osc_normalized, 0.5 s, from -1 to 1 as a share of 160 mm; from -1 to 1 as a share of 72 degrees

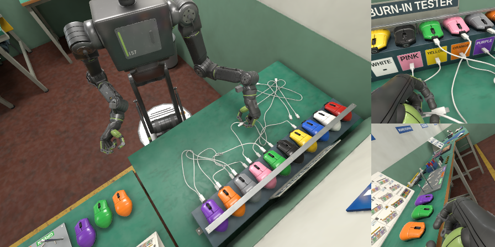R 408 -259 106, 92 16 -35, 17 -99 -1, 10, tips 17 29 107, 18 65 108, 6 43 74, -10 40 66, -22 39 59. L 472 343 53, 16 -47 -87, -94 -33 1, 2, tips 18 -33 107, 21 -56 110, 6 -45 63, -10 -42 56, -22 -42 51. Base. Camera 790 -31 855, -47 13 -87, 35 94 -5

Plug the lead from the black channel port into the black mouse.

[0.000, 0.000, 0.000, 0.000, 0.000, 0.000, 0.79, 0.000, 0.000, 0.000, 0.000, 0.000, 0.000, 0.000, 0.000, 0.000, 0.000, 0.000, 0.000, 0.000, 0.000, 0.000, 0.175, 0.133, 0.150, 0.001, -0.010, 0.481, 1.00, 0.001, -0.020, -0.008, -0.001, 0.016, -0.011, 0.000, 0.000, 0.000, 0.000, 0.000, 0.000, 0.000, 0.000, 0.000, 0.000, 0.000, 0.000]
